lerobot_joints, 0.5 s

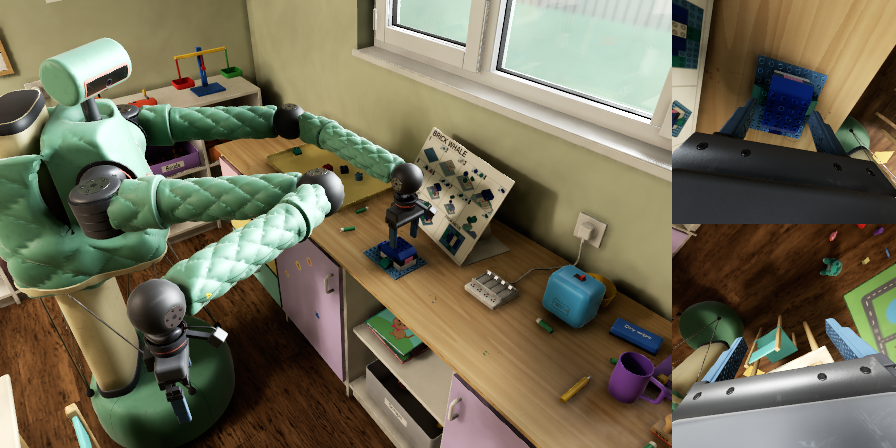R joints 94 13 78 124 81 97 43, 259 -765 958, 0 0 -100, 0 -100 0, 110. L joints 89 -5 -92 59 89 -87 -3, 869 -279 814, 0 0 -100, -92 -39 0, 72. Torso joints 512. Camera 419 -1374 1712, 18 79 -58, 97 -24 -3
{"right_j1.pos": 94.2, "right_j2.pos": 12.8, "right_j3.pos": 78.0, "right_j4.pos": 123.7, "right_j5.pos": 80.8, "right_j6.pos": 97.1, "right_j7.pos": 42.5, "right_grip.pos": 100, "left_j1.pos": 89.0, "left_j2.pos": -5.0, "left_j3.pos": -91.8, "left_j4.pos": 59.0, "left_j5.pos": 89.4, "left_j6.pos": -87.5, "left_j7.pos": -2.8, "left_grip.pos": 66, "t1.pos": 511.6}

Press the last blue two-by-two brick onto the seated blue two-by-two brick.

{"right_j1.pos": 94.4, "right_j2.pos": 12.9, "right_j3.pos": 77.6, "right_j4.pos": 123.5, "right_j5.pos": 80.4, "right_j6.pos": 97.3, "right_j7.pos": 42.6, "right_grip.pos": 100, "left_j1.pos": 90.6, "left_j2.pos": 8.2, "left_j3.pos": -92.1, "left_j4.pos": 73.4, "left_j5.pos": 90.6, "left_j6.pos": -87.8, "left_j7.pos": 10.6, "left_grip.pos": 66, "t1.pos": 506.8}
